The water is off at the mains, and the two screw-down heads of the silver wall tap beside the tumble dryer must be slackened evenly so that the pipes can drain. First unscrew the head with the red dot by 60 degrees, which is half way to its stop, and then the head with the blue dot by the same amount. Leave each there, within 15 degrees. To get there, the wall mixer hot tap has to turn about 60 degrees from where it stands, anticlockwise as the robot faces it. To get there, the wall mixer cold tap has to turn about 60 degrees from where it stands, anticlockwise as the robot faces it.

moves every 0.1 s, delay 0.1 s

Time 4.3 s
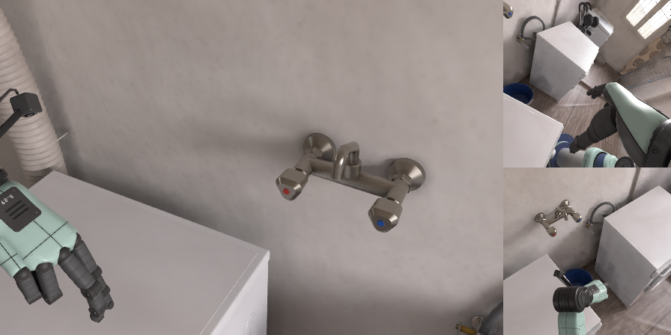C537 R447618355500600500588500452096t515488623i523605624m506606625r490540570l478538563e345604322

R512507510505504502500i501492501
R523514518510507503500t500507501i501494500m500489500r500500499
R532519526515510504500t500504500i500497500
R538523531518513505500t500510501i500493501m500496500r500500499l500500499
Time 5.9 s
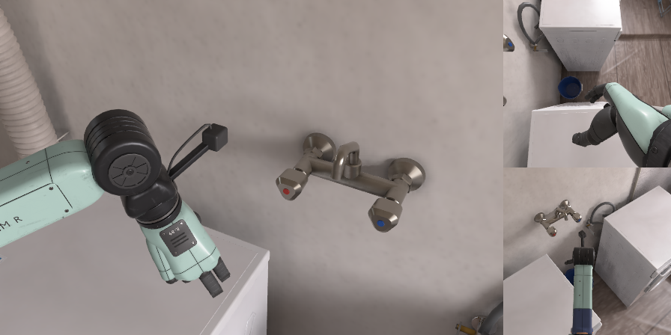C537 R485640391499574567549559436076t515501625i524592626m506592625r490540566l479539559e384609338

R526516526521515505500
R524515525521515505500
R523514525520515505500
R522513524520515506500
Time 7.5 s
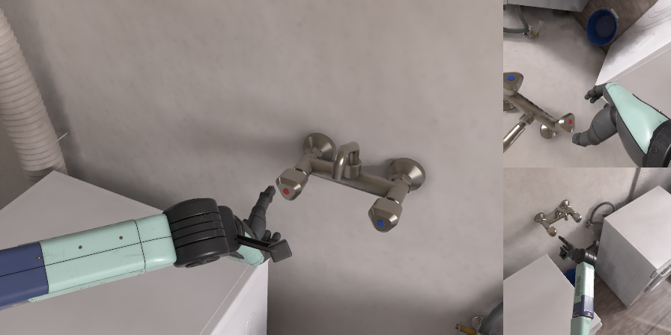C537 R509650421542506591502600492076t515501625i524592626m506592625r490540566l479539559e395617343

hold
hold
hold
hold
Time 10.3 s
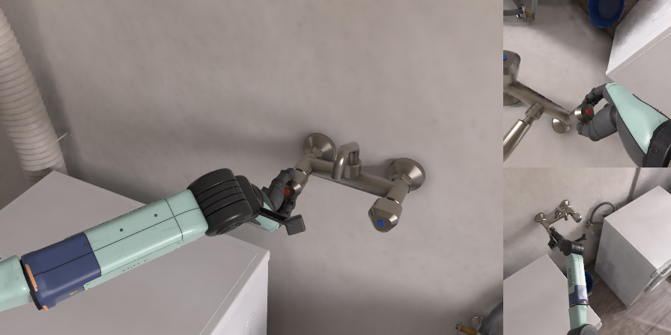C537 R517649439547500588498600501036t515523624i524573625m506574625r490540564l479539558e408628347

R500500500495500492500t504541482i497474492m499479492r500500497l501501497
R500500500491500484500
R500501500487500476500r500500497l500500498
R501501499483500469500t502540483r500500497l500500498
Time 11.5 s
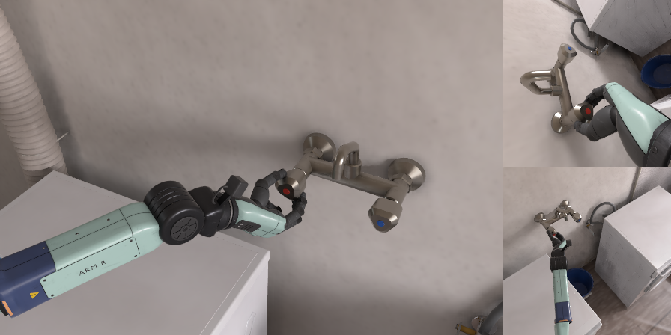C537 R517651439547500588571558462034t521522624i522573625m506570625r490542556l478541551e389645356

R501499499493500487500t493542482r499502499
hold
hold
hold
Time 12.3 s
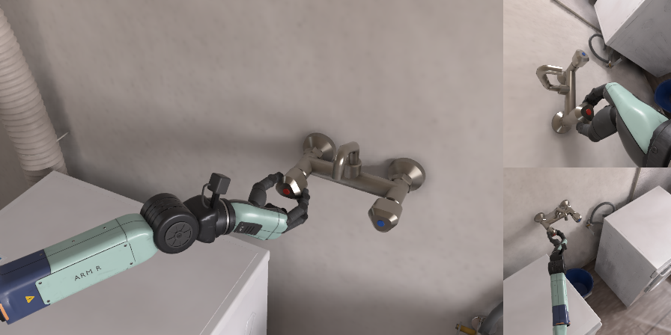C537 R518650439547500588579545458035t516522624i524572626m507572625r489543556l478542551e388647357

R499500498t502498500i498503500m499501500
R498500497t502497500i499505500m500503500
R496500493t501490500i499511500m500510500r500499502l500499501
R494500489t499489500i500509500m500512500r501496504l501497503
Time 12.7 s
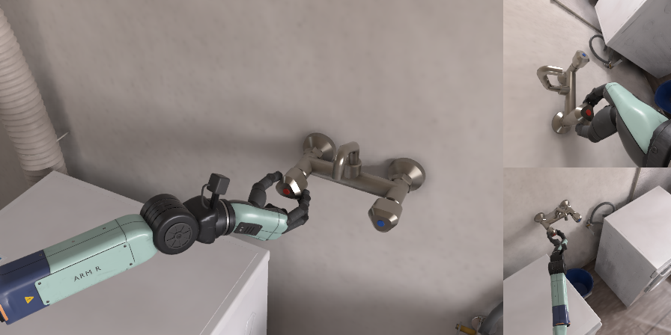C537 R517650438547500588579544458042t517518624i522577626m506575625r489543556l478542551e387646357

R491500483501500502500t498494500i501503500m500506500r500499505l501498505
R489500477503500506500t498499500r500499503l500499503
R491500472506500511500t499502500m500498500r500501504l500500502
R495500467509501515500l500500502
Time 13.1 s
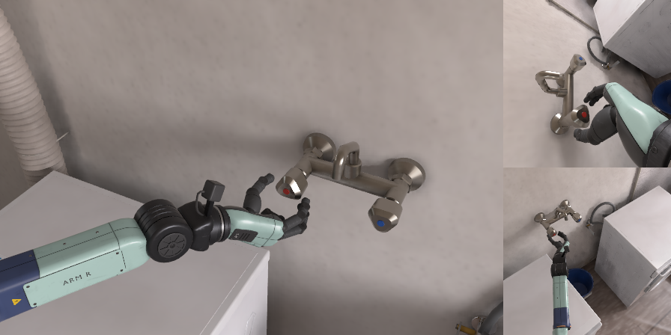C537 R515650434547500588578546458058t516510624i523582626m506583625r490541561l478539555e384641355

R502501464511501519500r500501503
R509500464511500521500r500500502l501500502
R518500465512500522500
R525499467512499522500r500499501l500500502
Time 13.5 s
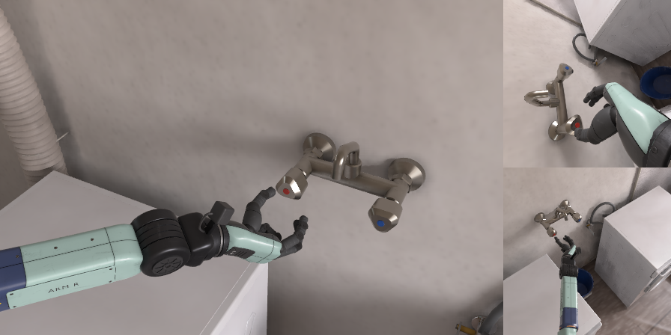C537 R516650421548500588566566464056t515511624i523582626m506582625r490541564l479539558e387620346

R531499469512499521500r500499501l500500502
R536498472512499521500
R539498476512500521500r500500501
R542498480512500522500r500500501
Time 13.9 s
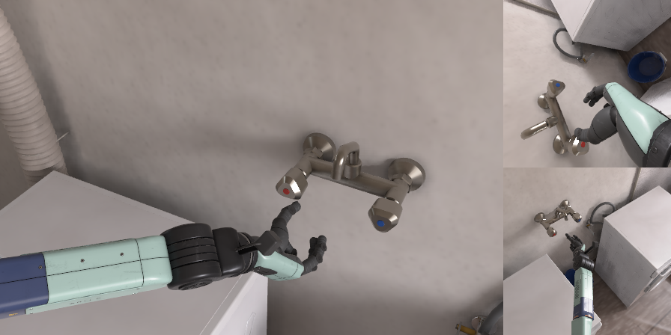C537 R524650413548499588551582473055t515511624i523582626m506582625r490540565l478539560e396613341

R543498486512500522500
R544499491512500522500
R542499499512500522500
R540499506512500521500
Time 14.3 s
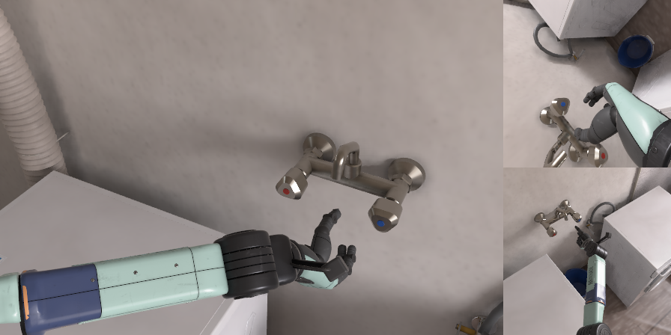C537 R538650408548500588529595485055t515511624i523582626m506582625r490540566l479539560e413615337

R534500513511499520500
R528500517510499517500
R521500520507499513500
R516500521
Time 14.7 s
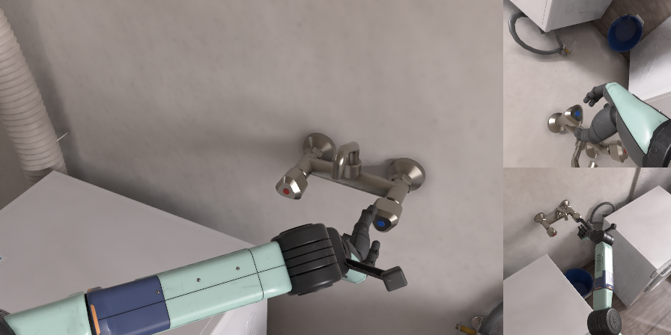C537 R550649412548500588505600498055t515511624i523582626m506582625r490540566l479539560e435626333

R512501519
R508501515501500501500
R505501510
hold
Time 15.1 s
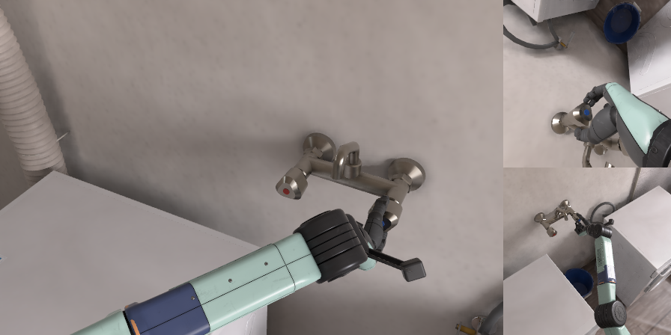C537 R554649418548500588500600500055t515511624i523582626m506582625r490540566l479539560e442632331

hold
hold
hold
Rt500505500i500495500m500495500
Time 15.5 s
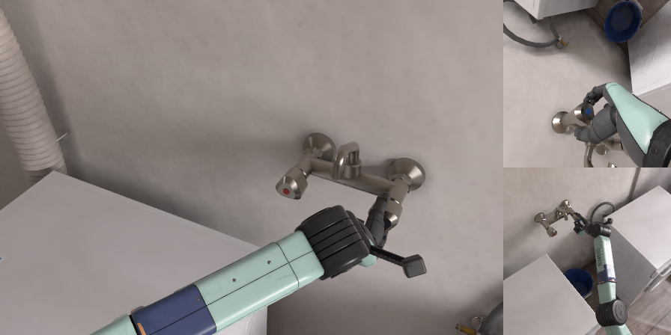C537 R555649419548500588500600500055t515511624i523582626m506582625r490540566l479539560e444634330

hold
Ri500495500m500495500
Rt499504500i500494500m500495500
Rt499504500i500494500m500495500
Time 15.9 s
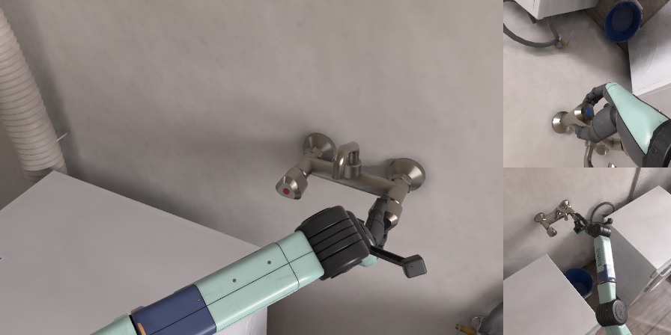C537 R555650419548500588500600500046t516516625i523577626m506577625r490540566l479539560e444634330

Rt500504500i500493500m500495500
Rt500504500i500499499m500501500
Rt500500499i500497499m500499500
Rt501516497i499489498m500492498r500500498l500500499
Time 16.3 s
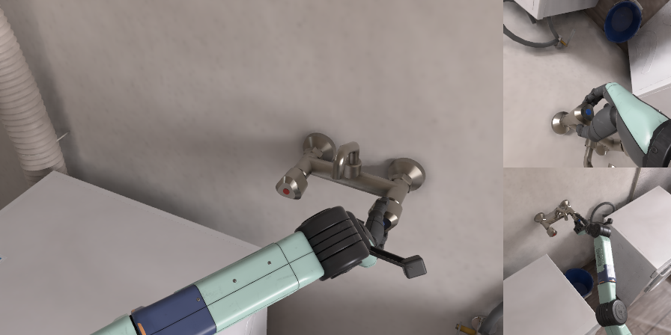C537 R555650419548500588500600500040t515519625i524574626m506574626r490540566l479539560e444634330

Rt503531490i498480495m499483494r500500497l501500497
R500499499500500499500t504542483i497475492m499478491
R501499499497500495500t504541484r500500497l501501497
R501500499494500489500i498475492m500479492r500500497l501500497
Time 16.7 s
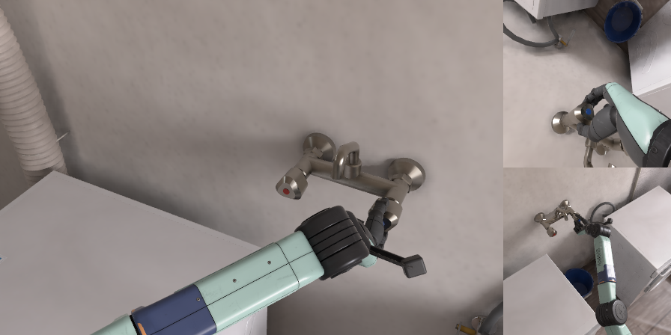C537 R555650419548500588500600500035t515522624i523572626m505572625r490540563l479539557e443634331

R501500499489500480500l500500498
R501500499485500473500t503541483r500500497l500500498
R501500499481500467500
R502500499480501465500r500501497l500501498
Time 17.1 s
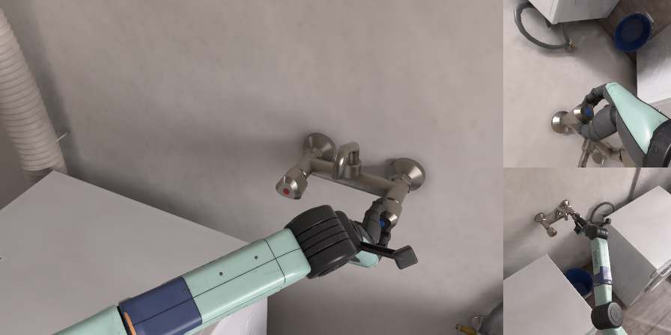C537 R554650419547500588521597489035t517522624i524572626m506571625r490540560l479540554e435632336

R502500499479501463500
R502500499479501463500e470506521
R502500499479501463500t502541483r499501498l500501498e473509519
R502500499480501464500e478511517
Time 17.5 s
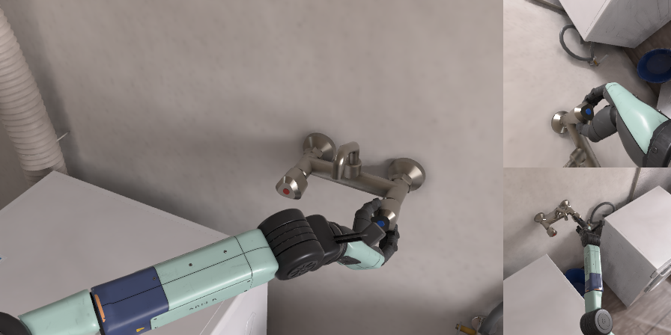C537 R555651419547500588556577470035t516522624i524572626m506571625r490541558l479540553e425634343

R502499499483501469500e483513514
R501499499486501476500r500502499e488511510
R501499499491500484500e493508507
Re497505504
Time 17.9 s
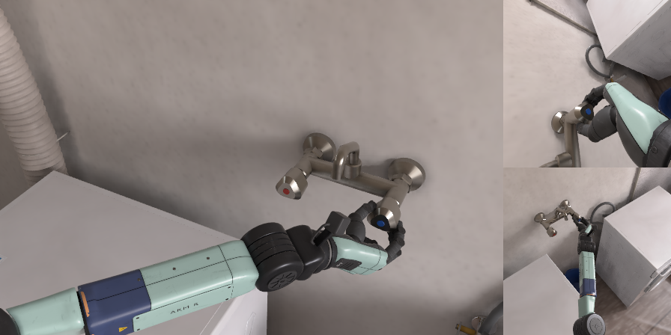C537 R555651419547500588575552460035t516522624i524572626m506571625r490542556l478541551e421636346

hold
hold
hold
hold
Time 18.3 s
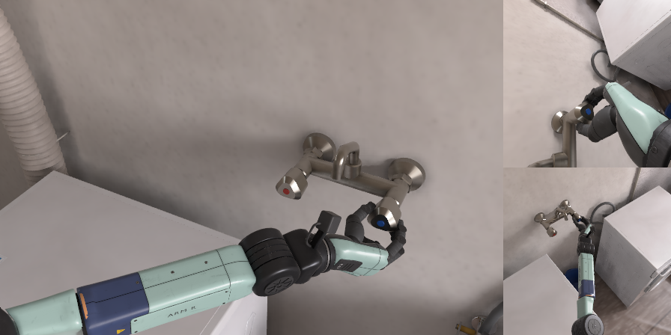C537 R555651419547500588579545458035t516522624i524572626m506571625r490543556l478541551e420637347

R500498499t500532489i498481495m500485495
R500498498t500511498i499493499m500495499
R499498497t500499500i500501500m500501500
R498499495t500497500i500503500m500503500
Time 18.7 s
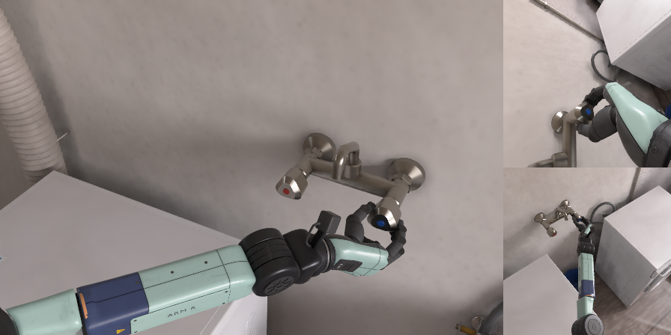C537 R555651419547500588579545458036t516521624i524572626m506572625r490543556l478541551e420637347

R495499491t501496500i500505500m500504500
R492501488t500484499i500516499m500517499r500498504l500500503
R491500484t499480500i500518500m500518500r500499503l500499503
R490501483t499486500i500513500r500498507l501498506
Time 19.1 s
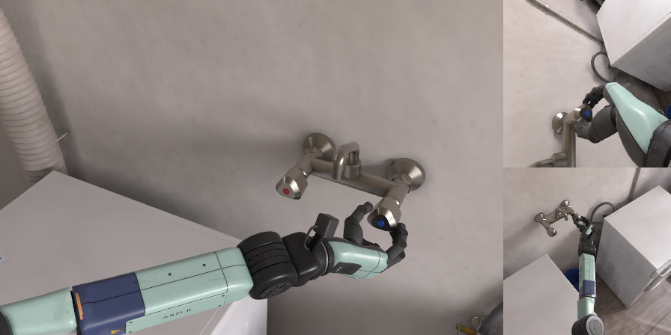C537 R554650416547500588579545458050t516514624i524580626m506579626r490543557l478541552e419633346

R490501482t499495500r500499504
R489503482m501501500r500500504l500500503e491476490
R486503478r500500502l500500502e476495507
R481502471r500500502e462511521
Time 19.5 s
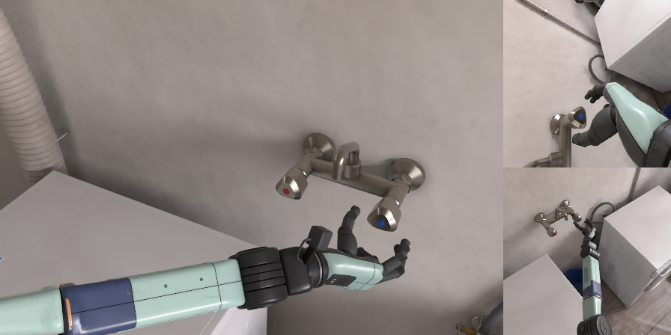C537 R551650410548500588579545458077t515501624i524593626m506592625r490541563l479539557e418621340

R479498465e459512522
R480495465r500500502l501500501e464509517
R483496471r500499501e472506511
R488497478r500499501e481504507
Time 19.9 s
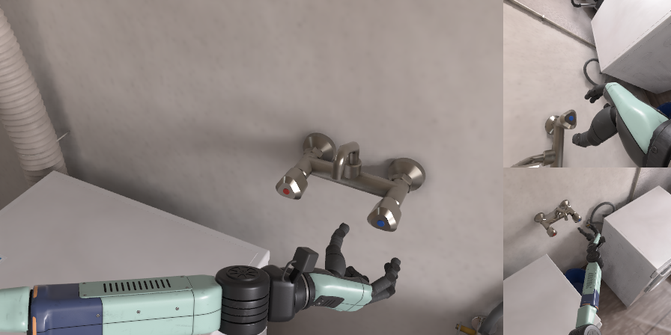C537 R545651399547500588579545458077t515501624i524593626m507592625r490541565l479539559e404624346

R492498486
hold
hold
hold
